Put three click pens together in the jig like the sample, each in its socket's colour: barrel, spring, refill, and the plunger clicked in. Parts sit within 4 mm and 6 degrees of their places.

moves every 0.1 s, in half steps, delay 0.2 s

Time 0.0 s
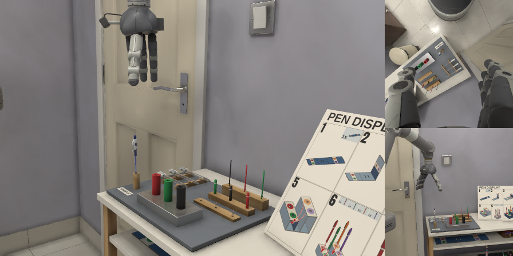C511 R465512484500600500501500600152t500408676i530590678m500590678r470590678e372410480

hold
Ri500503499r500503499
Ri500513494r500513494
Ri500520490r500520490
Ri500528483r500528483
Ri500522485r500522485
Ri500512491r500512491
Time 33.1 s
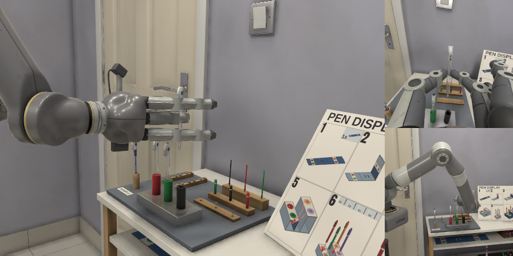C511 R492533430581503559559496419004t500485676i530600674m500513678r470600674e382452401

R509560500
R505542502
R501522502
hold
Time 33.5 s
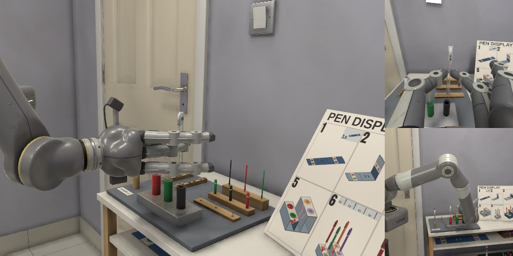C511 R494546428582499557557500418004t500485676i530600674m500513678r470600674e384464397

R500500500
hold
hold
hold
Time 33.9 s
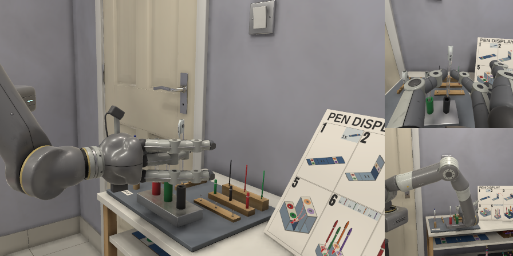C511 R494548428583500556556499417004t500485676i530600674m500513678r470600674e385465396

R501512502
R499526503
R498538501
R500542500
R501542502
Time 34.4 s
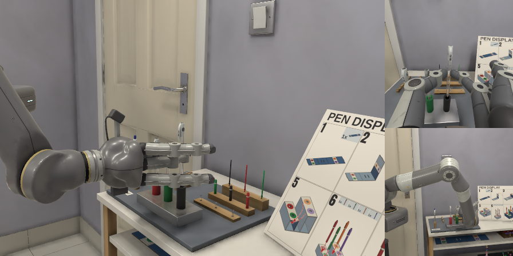C511 R493552428583500557557499418004t500485676i530600674m500513678r470600674e385469395

R500540500
R500534500
R500524500
R500512500
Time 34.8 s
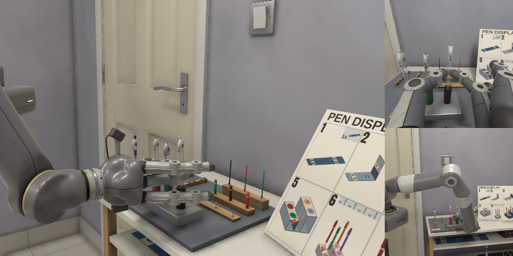C511 R493561428582500557557499418004t500485676i530600674m500513678r470600674e387477394

hold
hold
Rt500504498m500493497
R497498499t500501499m500498499
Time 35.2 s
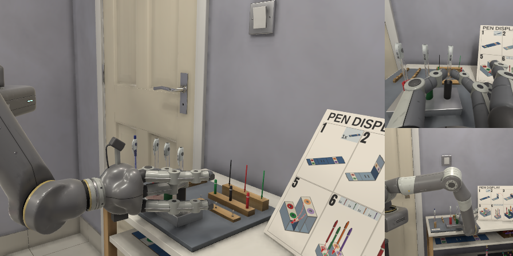C511 R494563428582500557557499418004t500485676i530600674m500513678r470600674e387478394

R497496499t500499500m500501500
R497496497t500498500m500502500
R490488493t500497500m500503500
R482478488t500496500m500504500
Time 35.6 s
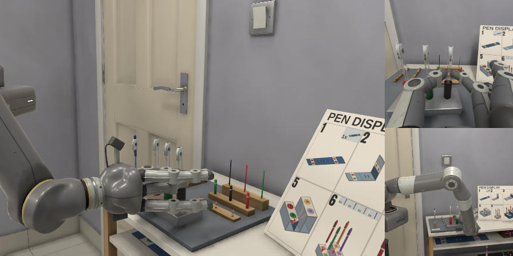C511 R493563428583500556556499417007t500484676i530600674m500514679r470600674e387477394

R476464486t500496500i500512493m500504500r500512493
R478450486i500516490r500516490
R487432490i500519487r500519487
R495416498i500511491r500511491
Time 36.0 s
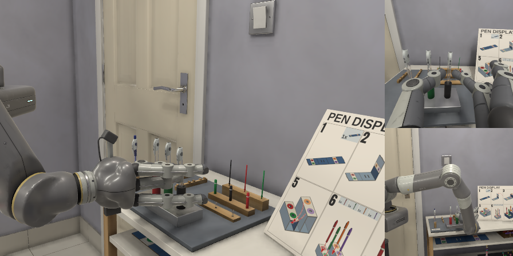C511 R489557425583500556556499417015t500480676i530606671m500518679r470606671e382470394

R499412503i500509493r500509493
R500420500
R500440500
R500458500i500502498r500502498
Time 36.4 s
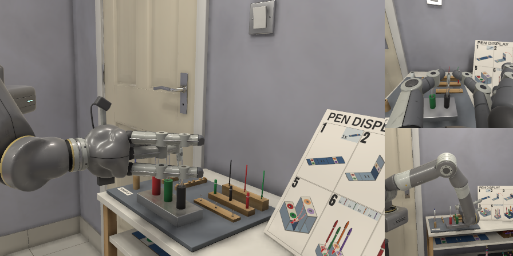C511 R488539425583500556556499417016t500479676i530622660m500519679r470622660e379454399

R501478502501498497500
hold
hold
hold
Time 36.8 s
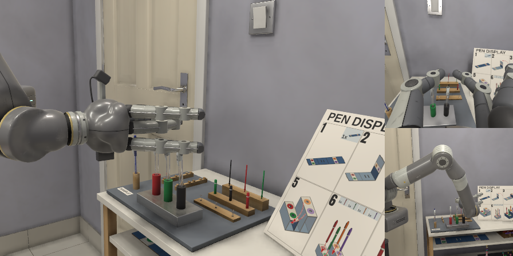C511 R488532425582500557557499418016t500479676i530624657m500519679r470624657e378450401

Rt500499500
Rt500490504i500496504m500510503r500496504
Rt500469507i500485511m500529505r500485511
Rt500442504i500474518m500552504r500474518
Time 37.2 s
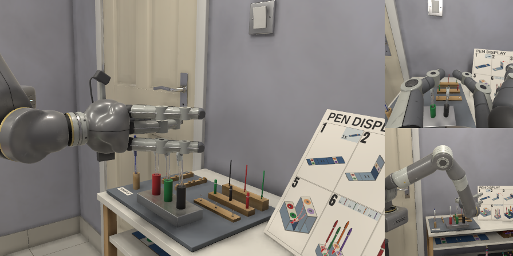C511 R488532425582499557557499418020t500477677i530624657m500521679r470624657e378450401

R500500500t500442498i500472517m500550500r500472517
Rt500454493i500479511m500544494r500479511
Rt500476493
Rt500488496m500514496
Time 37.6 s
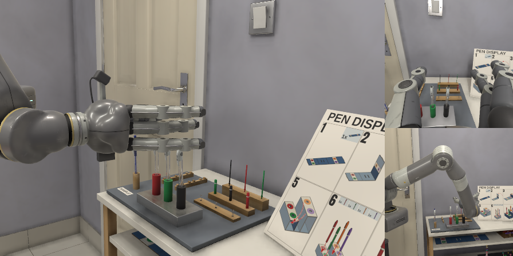C511 R488532424582499557557499418134t500419680i530595676m500577682r470595676e378451401

Rm500505498
R503500501t500501498i500495500m500498499r500495500
R511498506497502503500t500511499i500488500m500489499r500488500
R523498512495502509500i500489500m500489500r500489500
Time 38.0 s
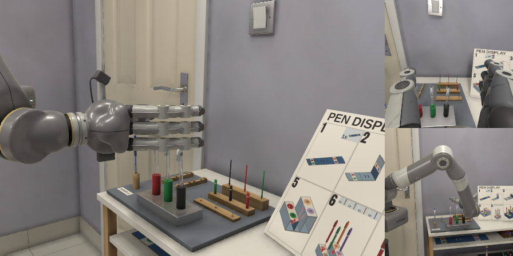C511 R488532425582499557557499418152t500409677i530589678m500589678r470589678e378451401

R538496522493502514500t500509499i500489500m500489500r500489500
R552494528491504519500t500508499i500489499m500489499r500489499
R558492533490504522500t500507500i500489500m500489500r500489500
R557492536489506525500t500507500i500489500m500489500r500489500
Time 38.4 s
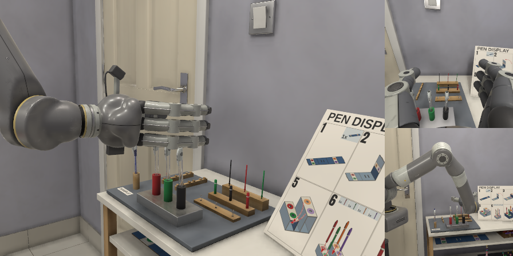C511 R496531429583510555556501417129t500421676i530574679m500574678r470574679e384444407

R548496535487506525500t500507500i500488500m500488500r500488500
R538498536488504523500t500507500i500489500m500488500r500489500
R525500526488504523500t500508500i500489500m500488500r500489500
R512500517488506523500t500509499i500488500m500488500r500488500
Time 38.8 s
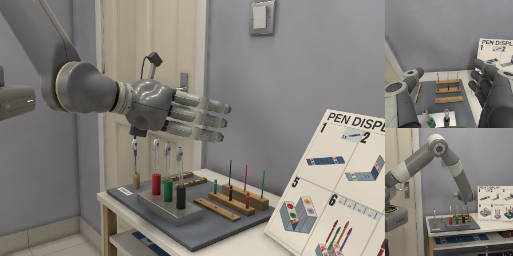C511 R507531436581529551553504415107t500429676i530559678m500560678r470559678e392434420

R506498513488506523500t500510500i500488500m500488500r500488500
R504500514486504524500t500511500i500488500m500488500r500488500
R506500513486504524500t500511500i500488500m500488500r500488500
R506500513489504525500t500511500i500488500m500488500r500488500
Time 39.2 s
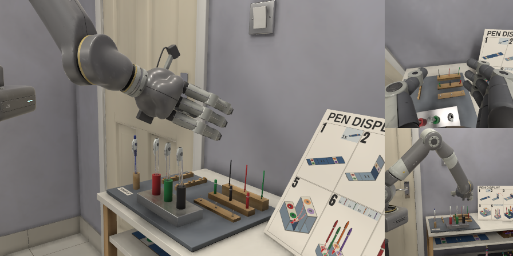C511 R509531440576547545549505413083t500439676i530546678m500546678r470546678e395425431

R504500514489504525500t500510500i500488500m500488500r500488500
R502500514488504523500t500511500i500487500m500488500r500487500
R502500514488504523500t500512500i500487500m500488500r500487500
R502502514488504523500t500512500i500487500m500488500r500487500
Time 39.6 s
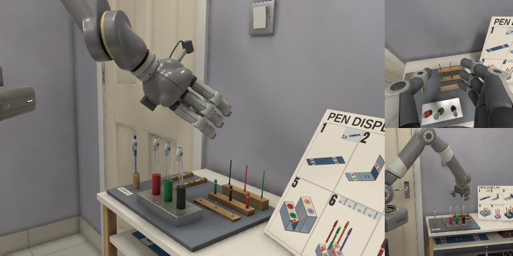C511 R509532442567563538545506411057t500451676i530531678m500531678r470531678e397420442

R500502515489504525500t500512500i500494500m500489500r500494500
R500502515489504525500t500513500i500494500m500494500r500494500
R500502515488504523500t500513500i500496500m500496500r500496500
R499504513488504523500t500513500
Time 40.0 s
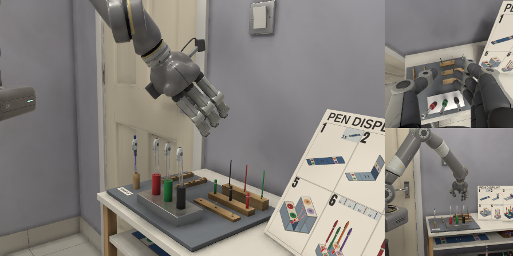C511 R509533445556577531542506409030t500465676i530521678m500519678r470521678e400417453

R499506513488506523500t500506500
R499506513487506525500t500503498i500497499m500498499r500497499
R501506513487504525500t500504500i500499500m500499500r500499500
R500508511489504525500t500503499i500499499r500499499
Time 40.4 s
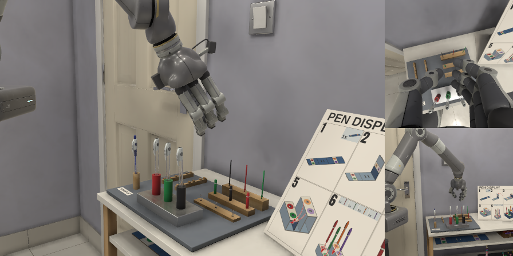C511 R509534448543588522537505407018t500475676i530517678m500517678r470517678e405417463

R500510511488504523500t500505499i500498499m500498499r500498499
R500510511488504523500t500503500i500501500m500501500r500501500
R500510511488504523500t500501500i500501500m500500499r500501500
R501514508488504523500t500503499i500499500m500499500r500499500
